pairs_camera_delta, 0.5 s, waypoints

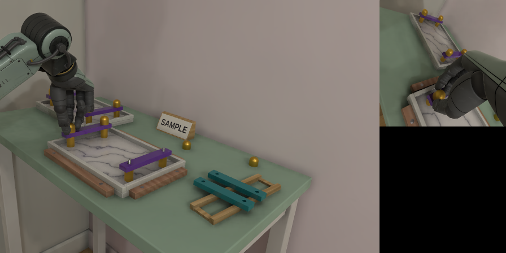R -302 -6 810, -9 92 37, 7 -37 93, 19, tips 19 34 149, 31 72 151, 8 72 151, -13 48 80. Camera 1228, 9 -94 -33

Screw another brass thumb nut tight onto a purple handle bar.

position x=+0 y=+2 z=+0 rotation rx=-0.8 ry=+7.8 rz=+2.8 grip=-18 thumb thumb_x=+3 thumb_y=+34 thumb_z=-12 index index_x=-3 index_y=-16 index_z=-6 middle middle_x=-1 middle_y=-13 middle_z=-7 ring ring_x=+0 ring_y=+0 ring_z=-6
